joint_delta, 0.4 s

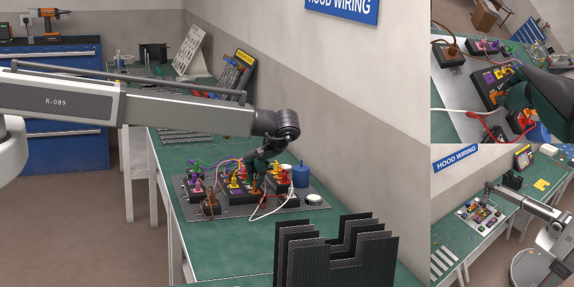R joints -1 80 301 34 -95 -122, 766 109 61, 8 4 -100, -49 87 0, 0, tips 15 42 123, 15 66 123, 7 33 72, -8 29 65, -17 31 58. Torso joints 698. Base. Camera 429 -1294 678, 14 93 -33, 99 -15 0

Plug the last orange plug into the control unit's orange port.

R500496501499503498501t503526487i504475493m500499498r500500498l501500500 B500500500
